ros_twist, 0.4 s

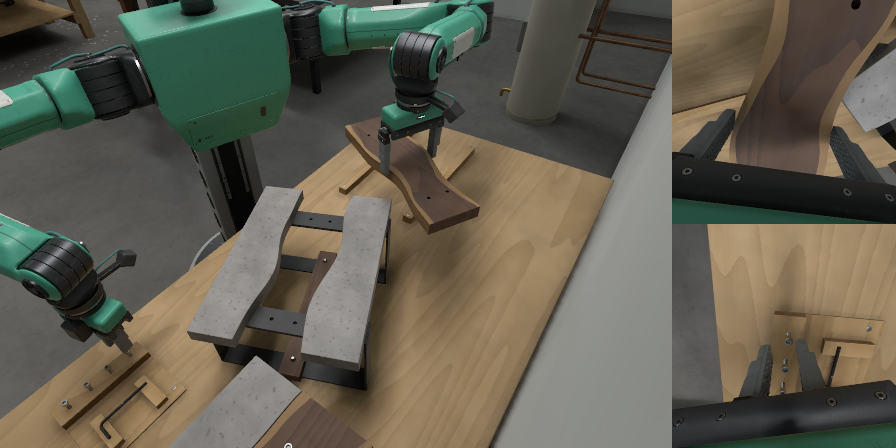R 507 -410 818, 0 0 -100, 81 59 0, 26. L 541 219 980, -1 0 -100, -9 -100 0, 102. Base. Camera 1068 -246 1471, -63 34 -69, 52 85 -5

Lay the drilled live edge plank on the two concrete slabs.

right_twist: {linear: {x: 0.000, y: -0.001, z: 0.000}, angular: {x: 0.00, y: 0.00, z: 0.00}}
right_gripper: {position: 0.026}
left_twist: {linear: {x: 0.070, y: -0.202, z: 0.030}, angular: {x: 0.01, y: 0.00, z: -0.51}}
left_gripper: {position: 0.092}
cmd_vel: {linear: {x: 0.000, y: 0.000}, angular: {z: 0.000}}
